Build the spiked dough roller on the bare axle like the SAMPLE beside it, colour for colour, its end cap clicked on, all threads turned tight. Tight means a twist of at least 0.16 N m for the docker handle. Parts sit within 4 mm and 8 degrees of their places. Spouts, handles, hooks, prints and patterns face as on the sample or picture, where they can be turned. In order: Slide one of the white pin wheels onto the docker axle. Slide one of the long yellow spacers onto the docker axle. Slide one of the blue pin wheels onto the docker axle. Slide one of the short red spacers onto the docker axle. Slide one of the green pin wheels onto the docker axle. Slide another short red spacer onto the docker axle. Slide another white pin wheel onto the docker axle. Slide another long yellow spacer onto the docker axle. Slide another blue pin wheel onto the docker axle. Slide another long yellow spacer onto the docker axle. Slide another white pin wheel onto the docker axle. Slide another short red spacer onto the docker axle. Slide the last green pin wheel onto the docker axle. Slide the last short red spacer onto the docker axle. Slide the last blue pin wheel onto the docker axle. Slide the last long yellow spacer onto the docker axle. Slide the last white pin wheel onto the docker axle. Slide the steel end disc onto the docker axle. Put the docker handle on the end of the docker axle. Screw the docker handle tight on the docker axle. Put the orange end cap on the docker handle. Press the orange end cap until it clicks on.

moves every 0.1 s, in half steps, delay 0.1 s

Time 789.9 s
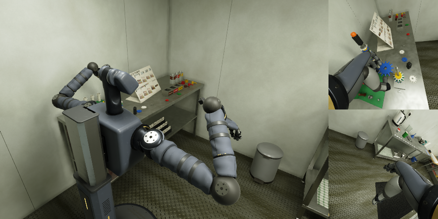C528 R573635437500600500593500537096t515488623i521606624m504606625r487607622l472604602e553632361 L403638605532595494483500401024t517480607i516426607m507456570r490459562l478460556e336636534

L544502490502514499500
L526508494500508498500
L509516498
L500522500
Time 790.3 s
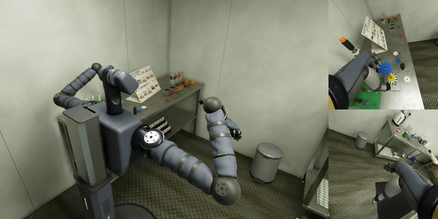C528 R573635437500600500593500537096t515488623i521606624m504606625r487607622l472604602e553632361 L411640603532595492475501403024t517480607i516426607m507456570r490459562l478460556e337634536

L500524500
L500524500
L500524500
L500516500
